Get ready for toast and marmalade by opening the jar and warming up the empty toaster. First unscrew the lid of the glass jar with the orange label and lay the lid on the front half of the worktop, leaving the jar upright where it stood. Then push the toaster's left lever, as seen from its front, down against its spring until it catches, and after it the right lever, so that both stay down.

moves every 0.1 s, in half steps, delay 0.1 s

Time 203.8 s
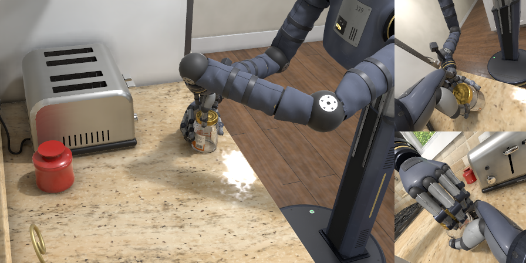C536 R517712537524537410403500474067t515506625i520592628m504584625r488587622l472589609e581711647 L518699539500600500468500405052t516486624i521419625m504418625r488425622l473415610e579662493

Rt500497500m500504500r500505500l500503499
Rt500491500i500507498m500513500r500510500l500510496 Lt502455485l500501500
Rt500489499i501512497l499509496
Rt500493499i501515496
Ri501511497 Lr500506499
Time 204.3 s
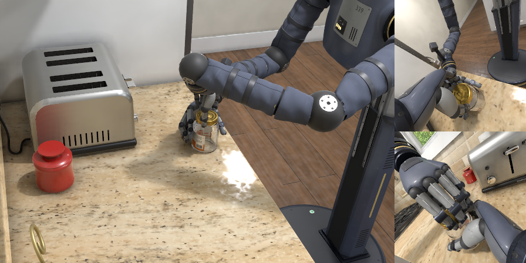C536 R517712537524537410403500474085t515496625i520597627m504596626r488598622l472598606e581711647 L518699539500600500468500405052t515486624i521419625m504418625r488425622l473416610e579662493

Ri500504499l500500501
Ri500499500
Ri500497501
R501500497i500496501e496498501 Lt503455484r500503499
R502500495t500504500i500492501m500496500r500496500l500496502e493496503
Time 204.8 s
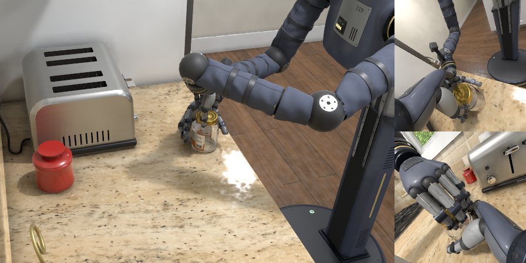C536 R517712537524537410403500474093t515494624i521605624m504599625r488599622l472598606e581711647 L518699539500600500467500405052t515486624i521419625m504418626r487426622l473416610e579662493

Rt500505500i500492501m500495500r500495500l500495502e493498503
Rt500505500i500494500m500495500 Lr501505499
Rt500505500i500495500m500495500r500495500l500496501
Rt500505500i500495500m500495500r500495500l500492501
Rt500505500i500495500m500495500r500495500l500492501
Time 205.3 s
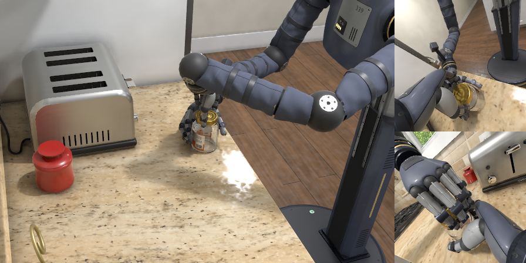C536 R518712537524537410403500474079t515500624i521595625m504593625r488594622l472592608e580710648 L518699539500600500467500405052t515486624i521419625m504418626r488426621l473416610e579662493

Rt500505500i500495500m500495500r500495500l500493501
Rt500505500i500495500m500495500r500495500l500494500
Rt500505500i500495500m500495500r500495500l500495500
Rt500499500i500495500m500495500r500495500l500501500
Rt500499500i500495500m500495500r499500500
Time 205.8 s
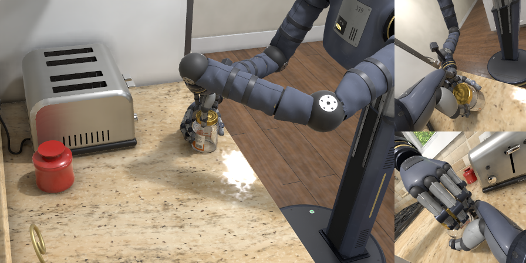C536 R518712537524537410403500474065t515506624i521587625m504585625r488586622l472582609e580710648 L518699539500600500467500405052t515486624i521419625m504418626r488426621l473416610e579662493

Ri500495500m500500499r500501500
Ri500495500m500501500
Rt500508500i500497500m500497500r500499500
Rt501527498i500488499m500491499r500497500l500499500
Rt503543491i500479497m500487498r500495500l500498500
Rt503547488i499475495m500486497r500493500
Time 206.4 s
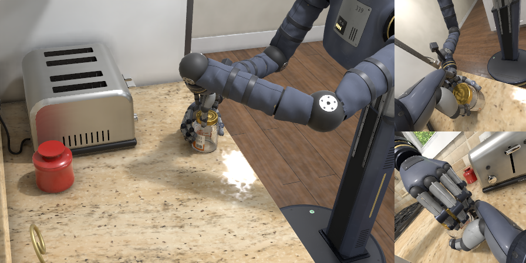C536 R518712537524537410403500474060t515508624i521582625m504584625r487586622l472584609e580710647 L518699539500600500467500405052t515486624i521419625m504418626r488426621l473416610e579662493

Rt503546486i499472494m500483496l500497500
Rt503545487m501482496r501492499
Rl501496501
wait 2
R498504501l500498500
R500506500 L502502499
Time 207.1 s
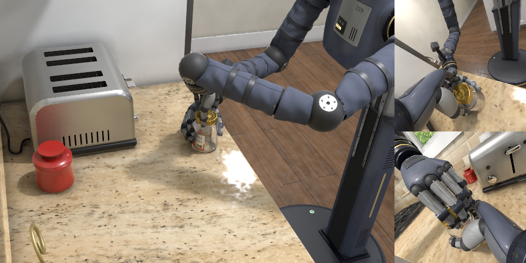C536 R518712536524537410403500474057t516510624i521581625m504583625r488585621l473582610e580710647 L518699539500600500468500405052t515486624i521419625m504418626r488426621l473416610e579662493

R500508500 L502502499500494500500
R498506501501500497500 L502502499500486500500
R498506501 L500502500500480500500
Rt501546487l500497500 L500502500500476500500
L500502500500474500500t508454485
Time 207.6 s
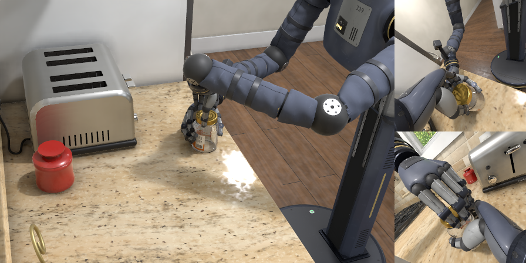C536 R518713536524537410403499474057t517510624i521581625m505583625r488585621l473583609e580710647 L518699539500600500478500402052t511486624i522420625m504418626r488425622l473416610e581663491

L498502501500472500500
L497502499500468500500t513454484m500518495
Rl501496501 L497500499500464500500
L497500497500458500500t517453484r500507499
L497500497500450500500t519453484
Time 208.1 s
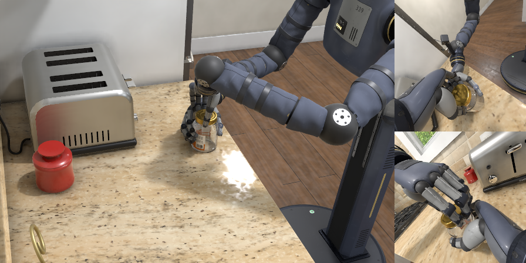C536 R518712536525536410404500473056t516511624i521581625m505583625r488585621l473583609e579710648 L518699539500600500504500400051t506486623i523422625m506418625r488424622l473416610e586666487

Rl500497500 L497500497500438500500
L497500499498428501500t520453484i496525494
L499500498498420501500
L501500502500416500500t507454484i498528494m500517496r500499500
Ri499475495m500484497l500496501 L501500504502414499500t501456484i500530493r500496501
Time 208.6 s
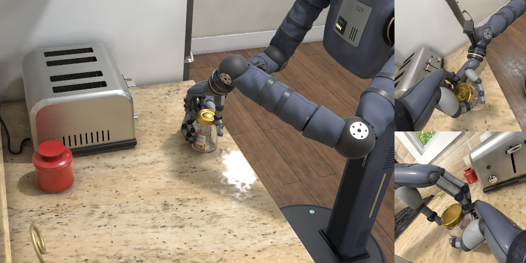C536 R518713536524537410404499474056t516510624i521580625m505582625r488585621l473583609e579710648 L518699539500600500560500420051t524484624i520418625m503419625r488429621l473416610e595670480

L501500504500416500500
L500500504500416500500t498457485r500502500
Rl500497500 L500500504500416500500t498457485r500506499
L499500503500414500500
L497500503500414500500t498456485r500498500
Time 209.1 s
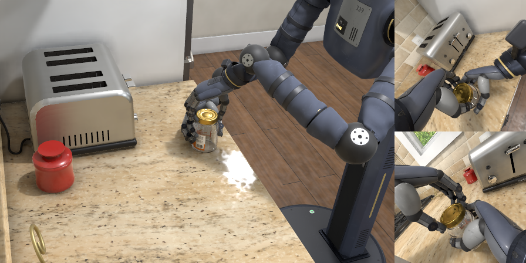C536 R518713536524537410403499474056t516510624i522580625m505582625r488585621l473583609e580710648 L518699540500600500599500485051t521485624i521418625m503419625r487428622l473416610e598675481

L496500501500416500500e463512552
L496498501498418501500
L496498500497426499500t500456484r501504499
Rl501496501 L498500501497440499500t500456484r500506499
L499500498498466501500
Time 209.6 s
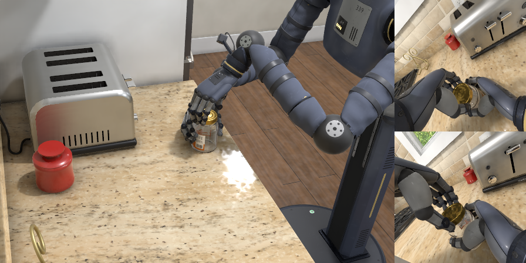C536 R518713536524537410403499474056t516510624i522580625m505583625r488585621l473583609e580710647 L517699540500600501584499554052t518485625i521418625m503419625r488427621l473416610e589679495

L499500498498488501500t500455484m501518495r500502500
Rl500498500 Lr500499500
hold
Lt499465491i499522496m501513497
Lt500488498i500508499m500505499r500501500
Rm500484496l500496500 Lt500501500i500499500m500499500r500501500l500499500
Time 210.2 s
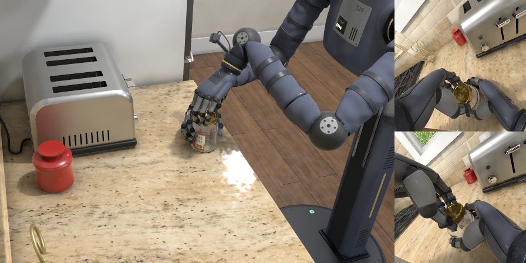C536 R518713536524537410403499474056t516510624i522580625m505583625r488585621l473583609e580710647 L517699540500600500578500563052t517486625i521418625m503418625r487426622l473416610e587680499

Lt500502500i500498500m500498500r500498500
Lt500502500i500497500m500497500r500496500
L500500500t500503500i500496500m500496500r500495500l501498500
Rl501495501 Lt499512499i500489500m500490500r500485500l500492498
Lt498510499i500492500m500493500r500487500
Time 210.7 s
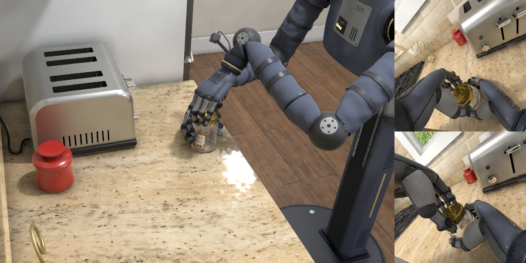C536 R518713536524537410403499474056t516510624i522580625m505582625r488585621l473582609e580710647 L517699540500600500578500563061t518490625i521414625m503414625r487422622l473413610e587679499

Lt498505500i500497500m501498500
Rr500493500l501497500 Lt498499500i500503500l500499500
Ll500502501
Lt500498500m500501500l500502501
L500500500500502500500
L501500502500516500500
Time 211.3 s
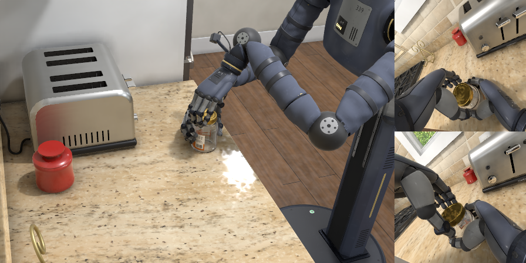C536 R518713536524537410403499474056t516510624i522580625m505582625r488585622l473582609e580710647 L517699540500600500578500562071t515496624i521410626m504410625r487410622l472409609e587679499

L501500502500532500500t500499500
L503500501500556500500
L503500501502576499500e535484438
L503500501502584499500
L503500501500586500500
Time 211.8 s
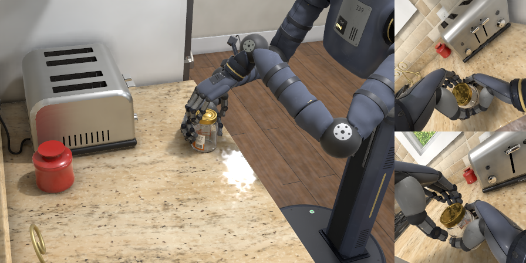C536 R518713536524537410403499474056t516510624i522580625m505582625r488585622l473582609e580710647 L518699540500600500598500520070t515496624i521410626m504411625r487410622l472409609e592678490

L504500500501586502500
L502498499503586501500
L501498497502586499500
L500498496502586499500
L500500496502586499500
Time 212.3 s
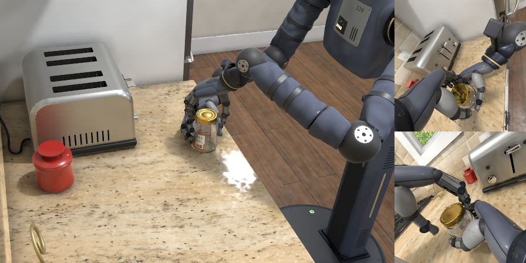C536 R518713536524537410403499475056t516510624i522580625m505582625r488585622l473582609e580710647 L519699540500600499583499444070t515496624i521410626m504411625r487410622l472409609e598672479

L499500496503586501500
L499500496503586501500
L499500496500586500500
L497498497500588500500
L497500497500586500500
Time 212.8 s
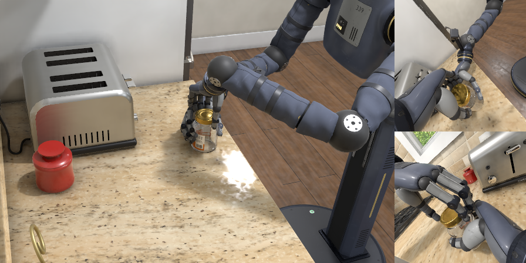C536 R518713536523537410403499475056t516510624i522580625m505582625r488585622l473582609e580710647 L519699539500600500518500402070t515496624i521410626m504411625r487410622l472409609e591667482

L499500496500574500500
L499500498500558500500t500495500i500503500m500504500r500504500l500504501
L499500498500534500500t500487500i500511500m500512500r500512500l500512501
Lt500487500i500511500m500512500r500512500l500512500
Lt500495500i500511500m500507500r500506500
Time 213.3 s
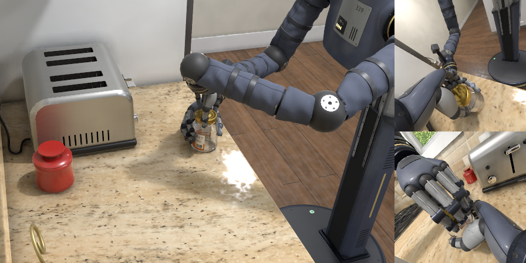C536 R517713536524537410403499474056t516510624i522580625m505582625r488584622l473582609e580710647 L519699539500600501467501406056t515488624i521417626m504417626r487417622l472418610e580662492

Rt500546487l500496501 Lt500501500i499500500m500501499r500504500
Lt501483498i499507499m500505498
Lt502465492i499516497m500510498
Lt504453485i499524495m500515497r501507499
Rl501498500 L498500501500496500500t504455485
L498500501500476500500t504455484i499526494m501518496l500502500
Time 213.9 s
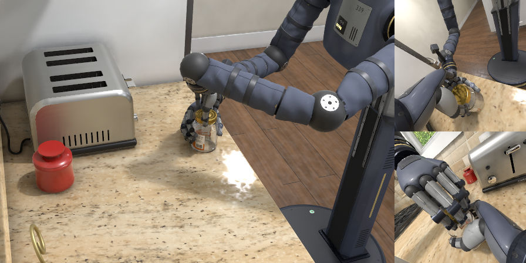C536 R517713536524537410403500474056t516510624i522580625m505582625r488585622l473582609e580710647 L519699538500600501467501405051t516485624i521420625m503417625r487422622l472422609e580661492

L501500502500454500500r501508498
L501500502500434500500t502460487i500523495m501516497r501507499
L501500502500422500500t501464490i500521496m501515497r501506499e551520451
L501500502500418500500t500467491i499519496m501514497
L501500502500416500500t500472493i499516497m501512498r500505499
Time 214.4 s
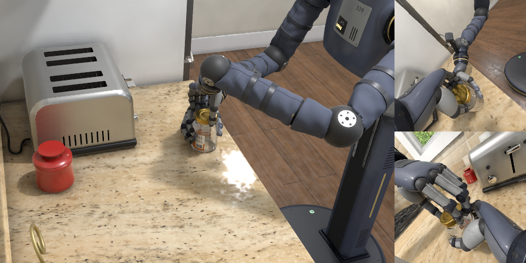C536 R518713536524537410403500474056t516510624i522580625m505582625r488585622l473583609e580710647 L519699539500600500519500402051t516485624i522420625m504417625r487423622l472424609e588666484

L499500503500416500500t499479496i499513499m500510499r500504499
L498500501500416500500t500477495i499514498m500511498
L498500501500416500500t500472494i499516498m500512498
L498502501498416501500t501467491i499519496m500514497r501505499
L498502501498416501500t502459487i499524495m501516497r501506499
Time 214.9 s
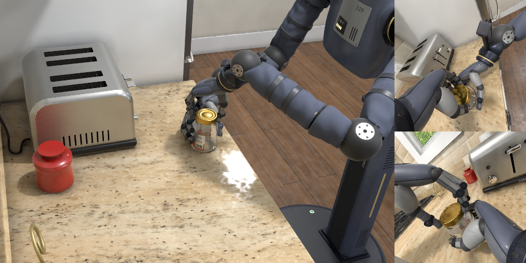C536 R518713536524537410403500474056t516510624i522580625m505582625r488585622l473583609e580710647 L518699540500600501582500443051t515485624i522420626m504417626r487422622l472424609e598669477

L497500499498416501500t503456485i499525494m501517496r501507499
L497500499499416498500t503455484i498527494m501519496l500502500
Ri498474494l500496501 L497500499499414498500t503457485i498526494
L497502499497414499500t503459486i498525494m500518496l500501500
L497502499497416499500t502463489i499522496m500517497r501506499
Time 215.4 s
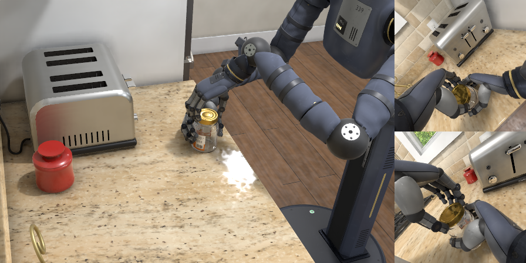C536 R518712536524537410403499474056t516510624i521580625m505582625r488585622l473583609e580710647 L517698541499600502599500516051t515484624i522420625m504417626r487422622l472426609e594675485

Rl500497500 L499500498497426499500t501471493i499518497m500514498r501505499
L499500498497440497500t499475495i499516498m500513498
L501494497497464497500t498475495m500512498r500504499
L501490497
L503492497t498472494m501512498
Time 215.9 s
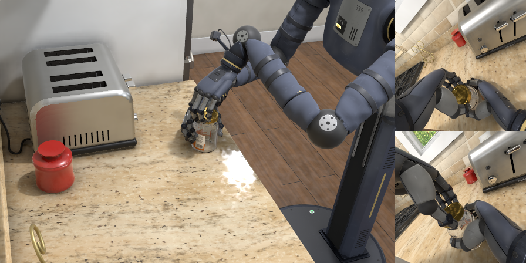C536 R518713536523537410403499475056t515510624i521580625m504582625r488584622l473583609e580710647 L517697541499600500578501563051t517486624i522421626m504418626r487423621l472425609e586678498

Lt499466491i499519496m501514497r501504500
Lt500460488i498522495m501515497r501505499
L502500499t500458486i498524494m500516496
L502498499t500457486r500506499
L502494499t500458486
Rt501536493i499481497m500488498r500495500 L501490497t500459487i499523495m501515497
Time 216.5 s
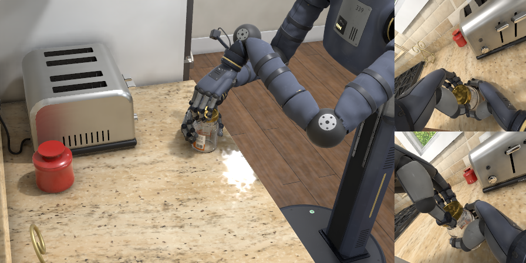C536 R518712536523537410403499475056t516510624i521580625m504582625r488584622l473583609e580710647 L517697541499600500578501563051t517485624i521421625m504418626r487423621l472425609e585677498

Rt500512499i500493499m500496499r500498500l500499500 L500484496t500462489i499520496m501514497r501505499
Rt500499500i500501500m500501500r500501500l500501500 L499480492500502500500t500466491i499518497m501513498
Rt499498500i500502500m500502500r500502500l500502500 L502482478500506500500t499469492i499516497m501512498r501504500e505486476
Rt499498500i500503500m500503500r500504500l501501500 L503488460500508500500t499471493i499515497e517486461
Rt499497500i500504500m500504500r500505500l500504500 L505494442500510500500t499473494i500514498m501511498r501504500
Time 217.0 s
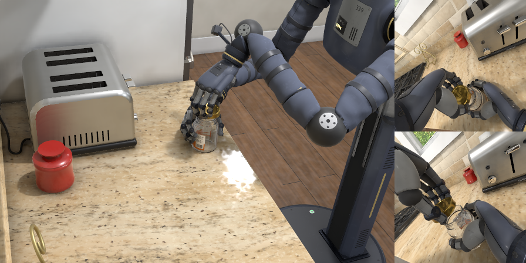C536 R518713536524537410403500474061t516507624i521582625m504584625r488586622l473584609e580710647 L517692538499600500579501561051t515486625i521421625m504418626r487423621l472425609e585675496

Rt499490500i500512500m500511500r500511500l500511498 L505498433500514500500r501504499
Rt499482499i500518500m500518500r500514500l499517495 L506502431499514498500t500470493i499515498m500512498r501505499
Rt500483499i500519499m500518500r500516500l499516493 L506508435502514499500t501468492i499516497
Rt500490499 L504524447500512500500t502465491i499518497m500513498
R501500502 L503542460500512500500t502463489i499519496m501514497
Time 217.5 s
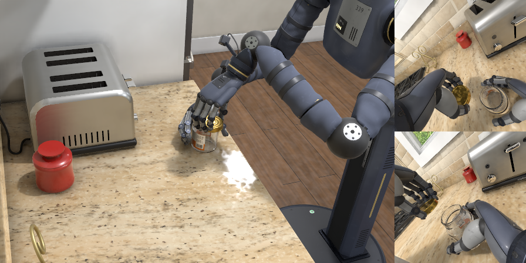C536 R518713536524537410403500474096t515490623i521601625m504602626r488602622l472600605e580710648 L518692522500600500586500552051t514486624i522421625m504418626r488423622l472425609e595673483

R497498514 L504558473500510500500t502462489
R494498528 L503564480500510500500
R491496542 L502568484500508500500t502463490
R491494553 L501564487500508500500e529514491
R492490561 L501556491t502465491i499518497e521510494
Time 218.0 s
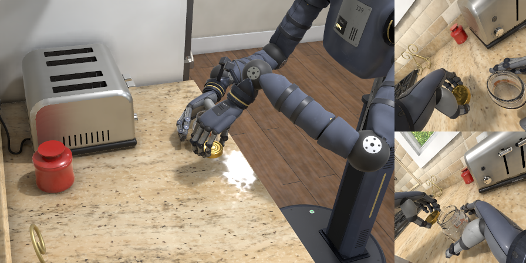C536 R516713542524537410403500475096t515487623i521606624m504606625r488607622l473602604e579709653 L519707514500600500590500543051t515486624i522421625m504418626r488423622l472425609e605678478

R495490569 L501548493501504502500t502467492i499517497m500513498
R500486580501500502500 L501540497
R507484586503502501500 L500532500t502468492i499516497m500512498
R513480592504502500500 L501522502t502469493
R521478595509504501500 L501516502
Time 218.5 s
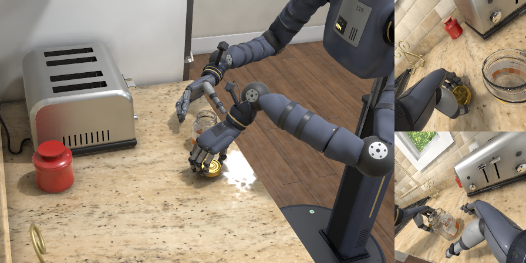C536 R516710561523538410403500475096t515487623i521606624m504606625r488607622l473602604e580705671 L519720512500600501592500540051t515486624i522421625m504418626r488423622l472425609e609681477

R527478595510504503500e540466583 L500510500t501469493
R535480592510504503500 L500506500t500476495i499512498m501509498r500503499
R542480589510504503500 Lt500492499i500504500m500503500r500501500
R547482585512504502500 Lt500501500i500499500m500499500r500499500l500499500
R552486580511504500500 Lt500502500i500498500m500497500r500497500l500497500
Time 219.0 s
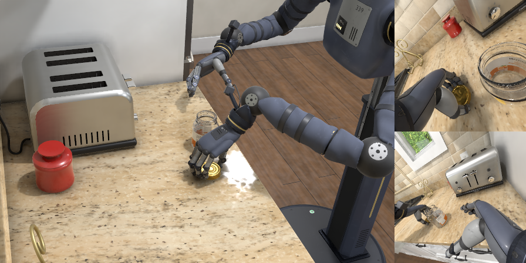C536 R524704587518546413402500480096t515487623i521606624m504606625r488607622l473602604e591694694 L519722512499600500592500540052t515487624i522421625m504418625r487423622l472425609e610682478

R555488577509504501500 Lt500502500i500496500m500496500r500496500l500496500
R552490565507504501500 Lt500503500i500495500m500495501r500495500l500495500
R547494552507504501500 Lt500506500i500493500m500492501r500493500l500489500
R537498539507502501500 L500496500t500510500i499490500m500485500r500488500l501488499
R526500528504502500500 L499492498t500507500i499493500m500483499l501491499
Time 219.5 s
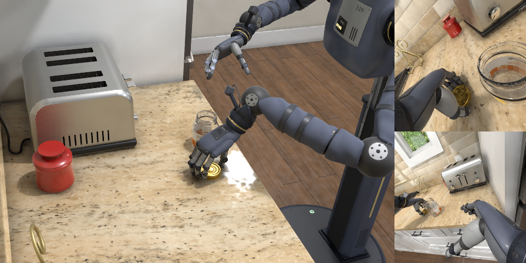C536 R537702606514554417401500484096t515487623i521606624m504606625r488607622l473602604e607677711 L519722513499600500592500540061t516492624i522415626m504415626r487417622l472418609e610682478

R515502516 Lm500491499
R504502505500500500500 Lm500503500
R500500500 Lm500508500
hold
L500496500i500499500m500502500r500499500l500499500
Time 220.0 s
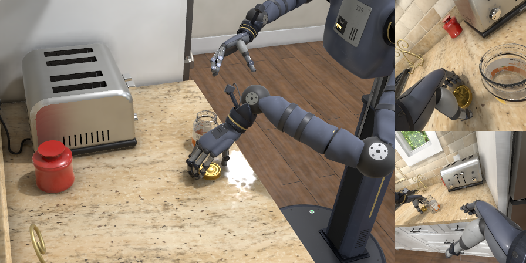C536 R541702609513555418401500485096t515487623i521606624m504606625r488607622l473602604e612672714 L519721512500600500592500540077t515499624i521409626m504405625r487408622l473409608e610681478

L500484500
L500470500i500499500l500498500
L499456503l500497499
L497446503t500501500i500499500r500499500
L495436504
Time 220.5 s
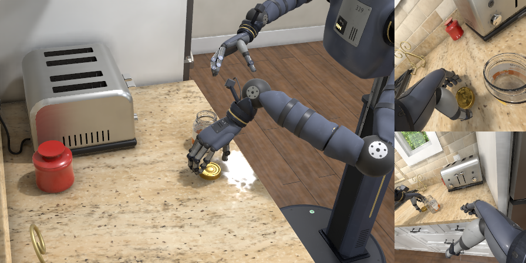C536 R541702609513555418401500485096t515487623i521606624m504606625r488607622l473602604e612672714 L519715513499600501592500540076t515499624i521408626m504407625r487407622l473407608e609680477

L494426507498500501500i500499500m500499500e473470496
L490418513496502510500e474470495
L485412521493504520500i500499500l500499500
L478414531492506527500
L471418540490508530500t500501500r500499500
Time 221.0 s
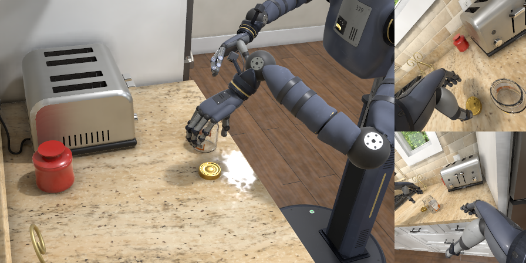C536 R541702609513555418401500485096t515487623i521606624m504606625r488607622l473602604e612672714 L516695515492600498592508539078t515500624i521407626m504406625r487406622l473405607e603673476

L463430554489508532500
L456444563489508532500i500499500m500499500l499498499
L449462572489508532500e457500539
L447476577489508532500t500501500r500499500e460504544
L448488579489508532500e464512549
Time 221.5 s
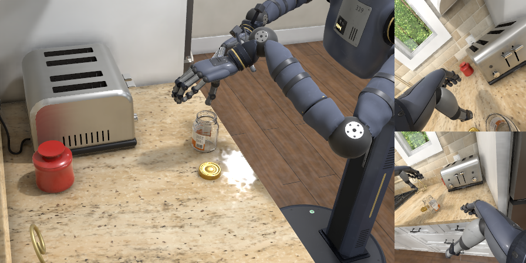C536 R541702609513555418401500485096t515487623i521606624m504606625r488607622l473602604e612672714 L505678530463592490587538530080t515501624i521405626m504405625r487405622l473407608e593672483

L449498581490508534500m500499500e470516553
L449506583490508534500e473520556
L449512583489508532500i500499500l500496498e476520557
L452516578491508532500e478520558
L456516572492508529500e482516557
